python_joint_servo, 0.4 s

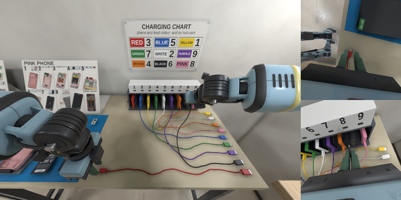R joints 143 42 -115 110 -118 62 -102, 619 -205 104, 64 -1 -77, -1 -100 1, 7. L joints 143 48 -114 138 -84 74 -4, 350 186 36, -1 0 -100, 100 0 -1, 21. Torso joints 361. Base. Head 0 37. Camera 217 0 426, 80 0 -61, 0 -100 0
right.servo_j([2.490, 0.736, -2.002, 1.918, -2.056, 1.089, -1.782])
right.gripper.move(0.007)
left.servo_j([2.494, 0.833, -1.991, 2.404, -1.473, 1.298, -0.071])
left.gripper.move(0.021)
torso.move(0.361)
base.move(0.000, 0.000, 0.000)
head.move(0.000, 0.651)

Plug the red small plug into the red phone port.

right.servo_j([2.418, 0.732, -2.063, 1.877, -2.153, 1.008, -1.745])
right.gripper.move(0.000)
left.servo_j([2.443, 0.821, -2.029, 2.404, -1.553, 1.265, -0.055])
